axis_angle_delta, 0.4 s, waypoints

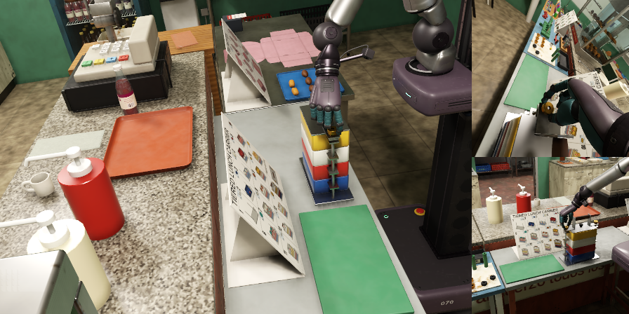R 439 281 250, 0 0 -100, 27 96 0, 2, tips 0 34 124, 31 58 124, 7 43 71, -10 40 64, -21 40 57. Base. Camera 688 1254 872, 1 -83 -56, -99 7 -13

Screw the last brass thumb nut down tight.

position: 0.0 0.1 0.1; gripper: 0.0; thumb: 1.2 0.6 -0.1; index: -0.7 -0.8 -0.2; middle: 0.0 0.0 -0.1; ring: 0.0 0.0 0.0; little: 0.0 0.0 0.0
base: 0.0 0.0 0.0
